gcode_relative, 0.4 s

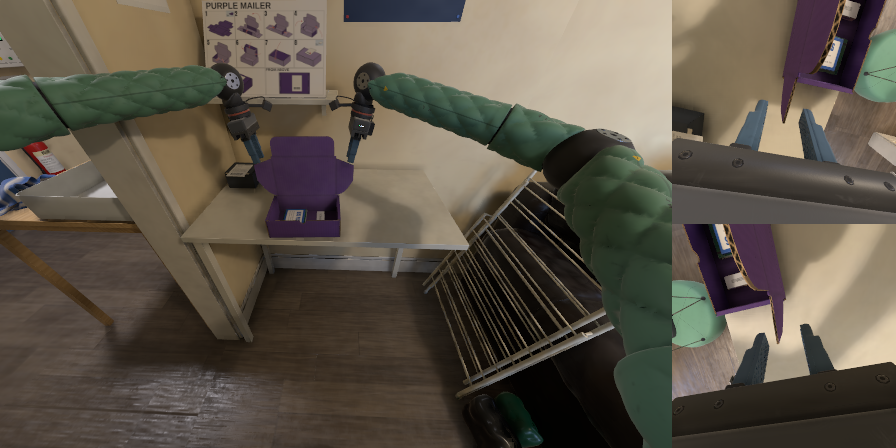R 861 -6 214, -5 21 -98, 100 7 -4, 38. L 842 294 213, -2 -21 -98, -100 -5 3, 38. Base. Camera 152 7 494, 78 4 -62, 5 -100 0

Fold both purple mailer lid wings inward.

T1 G91 G1 X-1.3 Y6.7 Z-32.2
T2 G91 G1 X-0.5 Y-7.0 Z-32.4 A0.0 B0.3 C-0.1 S37.7
